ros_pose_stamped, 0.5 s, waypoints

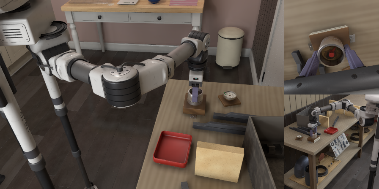R 735 39 866, 1 1 -100, 17 99 1, 58. Base. Camera 609 -795 1489, -8 80 -59, 100 5 -7
pose: {position: {x: 0.7348, y: 0.0392, z: 0.8662}, orientation: {x: 0.086, y: 0.996, z: 0.004, w: 0.002}}
gripper: {position: 0.0578}
base: {forward: 0.0000, left: 0.0000, turn_left: 0.000}

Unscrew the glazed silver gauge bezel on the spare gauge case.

pose: {position: {x: 0.7348, y: 0.0393, z: 0.8662}, orientation: {x: -0.181, y: 0.983, z: 0.000, w: 0.003}}
gripper: {position: 0.0728}
base: {forward: -0.0002, left: 0.0000, turn_left: 0.000}
